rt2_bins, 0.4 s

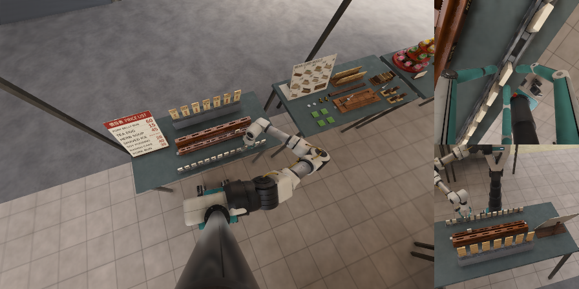R 379 -319 57, 0 0 -100, -99 -13 0, 40, tips 0 -27 200, 23 13 199, -23 13 200. Base. Camera 31 -22 1158, 35 -7 -93, -20 -98 -1

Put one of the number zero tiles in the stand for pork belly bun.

0 128 128 128 128 128 128 208 128 132 129 124 126 129 132 126 129 128 128 128
